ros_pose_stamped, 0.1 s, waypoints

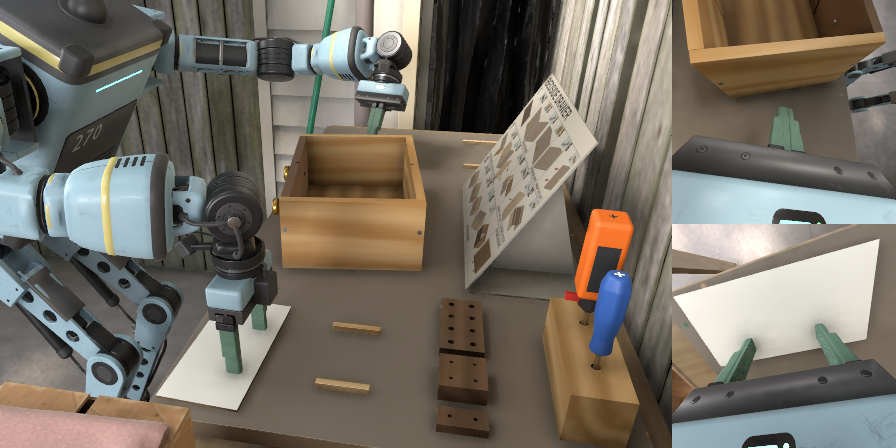R 570 -435 41, 1 0 -100, 4 100 0, 84. L 649 214 130, -15 -59 -79, -97 25 0, 0. Base. Camera 815 -1024 551, -18 87 -46, 98 20 0
right_pose: {position: {x: 0.5699, y: -0.4349, z: 0.0411}, orientation: {x: 0.022, y: 1.000, z: -0.002, w: 0.004}}
right_gripper: {position: 0.0837}
left_pose: {position: {x: 0.6495, y: 0.2140, z: 0.1296}, orientation: {x: 0.580, y: -0.748, z: 0.199, w: 0.253}}
left_gripper: {position: 0.0000}
base: {forward: 0.0000, left: 0.0000, turn_left: 0.000}

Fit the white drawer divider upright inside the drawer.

right_pose: {position: {x: 0.5333, y: -0.4136, z: 0.0369}, orientation: {x: 0.000, y: 1.000, z: -0.004, w: 0.004}}
right_gripper: {position: 0.0838}
left_pose: {position: {x: 0.6497, y: 0.2139, z: 0.1293}, orientation: {x: 0.580, y: -0.748, z: 0.199, w: 0.253}}
base: {forward: 0.0003, left: -0.0003, turn_left: 0.000}
